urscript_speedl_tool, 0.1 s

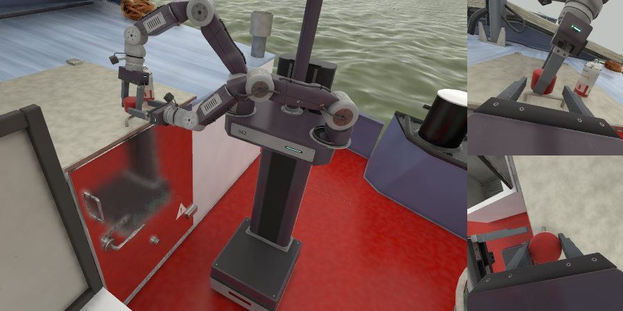R -362 516 1023, -13 97 -21, -85 0 52, 64. L -321 509 1012, -85 10 52, 52 0 85, 88. Camera 1639, 4 58 82, 100 -7 0

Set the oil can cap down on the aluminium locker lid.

speedl(in_tool([0.153, 0.109, 0.021, 0.00, 0.00, 0.00]), a=5) # right
rq_move(129) # right
speedl(in_tool([0.001, -0.002, -0.126, 0.00, 0.00, 0.00]), a=5) # left
rq_move(51) # left
